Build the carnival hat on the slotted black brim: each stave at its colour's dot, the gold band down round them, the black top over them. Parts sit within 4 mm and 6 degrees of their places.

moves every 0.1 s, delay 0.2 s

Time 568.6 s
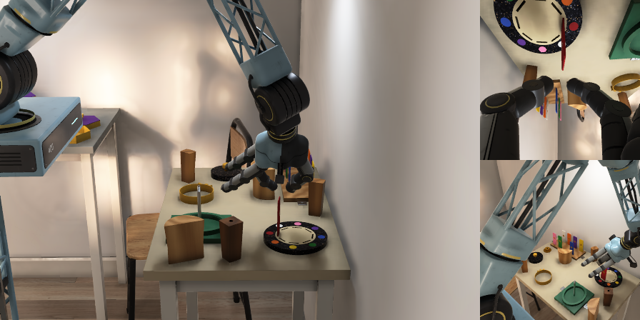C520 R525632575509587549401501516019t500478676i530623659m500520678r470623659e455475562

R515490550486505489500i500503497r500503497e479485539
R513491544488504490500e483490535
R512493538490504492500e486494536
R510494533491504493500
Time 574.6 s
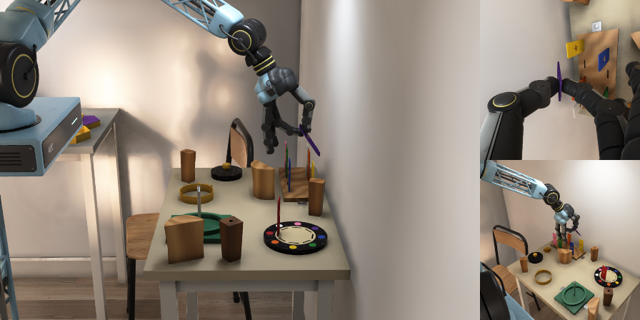C520 R540616634550586491415551514000t500488675i530596676m500509676r470594676e407501665

R497491448499482511500e534468456
R497494448499483510500e534476460
R497498447498483510500
R497500447497483511500
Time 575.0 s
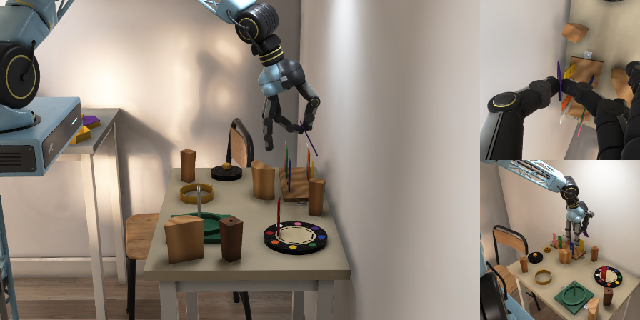C520 R538611614538592500408538492000t500488675i530596676m500509676r470594676e420487647

R498501447496483511500
R498503447495483510500e532501475
R497504448495483509500e530504478
R497505449494483509500
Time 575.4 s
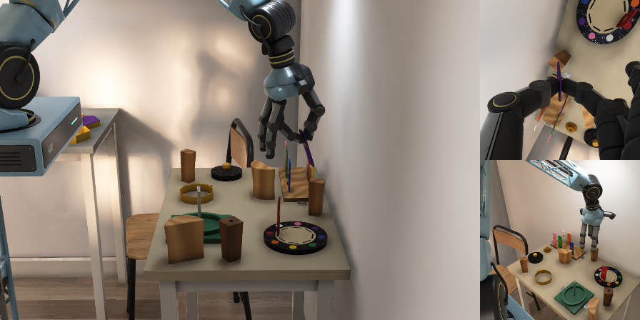C520 R537611593524597503408524469000t500488675i530596676m500509676r470594676e433484634

R498505453494484508500
R498506461495487507500
R498504474497491504500
R499502487498496502500
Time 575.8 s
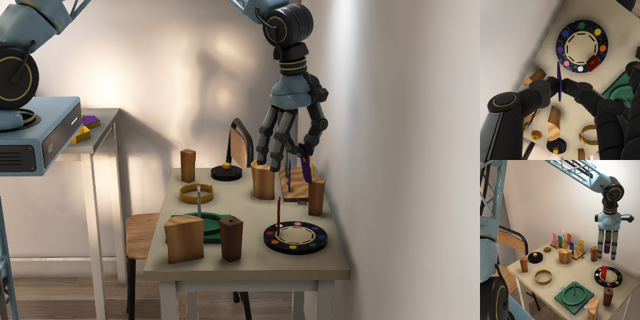C520 R535614572512599500416510446000t500488675i530596676m500509676r470594676e444486626

hold
hold
hold
R501509503502501501500
